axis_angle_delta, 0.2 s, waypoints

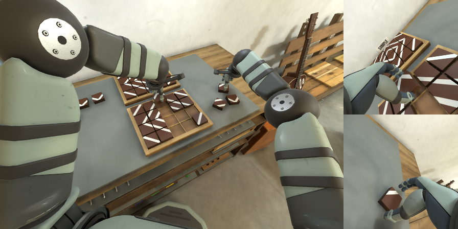R 731 -156 53, -2 0 -100, 100 -4 -2, 65, tips 13 0 105, 20 78 105, 5 78 105, -8 34 55. L 564 144 80, -2 -14 -99, -80 -59 10, 45, tips 13 -10 105, 20 -68 105, 5 -68 105, -9 -36 47. Base. Camera 130 13 521, 61 11 -79, 17 -99 0

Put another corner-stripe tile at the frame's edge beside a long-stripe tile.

right position: -0.1 0.0 -1.0; rotation: 0.08 -0.40 -0.91 1.1; gripper: 5.6; thumb: 0.0 0.5 0.0; index: 0.0 -0.5 0.0; middle: 0.0 -0.5 0.0; ring: 0.0 0.0 0.0
left position: -0.1 0.0 -1.1; rotation: -0.85 -0.43 0.31 1.6; gripper: 3.0; thumb: 0.1 -1.7 -0.2; index: -0.1 0.9 -0.1; middle: 0.0 0.8 -0.2; ring: 0.0 0.0 0.0
base: 0.0 0.0 0.0
